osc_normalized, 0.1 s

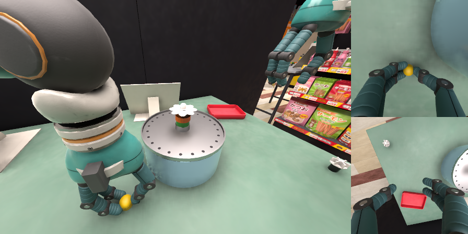R 419 -330 195, 0 0 -100, -1 100 0, 55, tips 0 -36 146, 12 35 147, -12 35 147. L 319 50 17, 0 -1 -100, 1 -100 1, 11, tips 0 15 145, 12 -12 146, -12 -14 147. Base. Head -11 30. Camera 196 -17 251, 85 -16 -50, -19 -98 0

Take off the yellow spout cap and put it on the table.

[0.000, 0.000, 0.000, 0.000, 0.000, 0.000, 0.13, 0.000, 0.000, 0.000, 0.000, 0.000, 0.000, 0.000, 0.000, 0.000, 0.000, 0.000, 0.000, 0.000, 0.000, 0.000, 1.00, 0.000, 0.041, 0.022, 0.000, -0.031, 0.016, 0.000, -0.038, 0.019, 0.000, 0.000, 0.000, 0.000, 0.000]
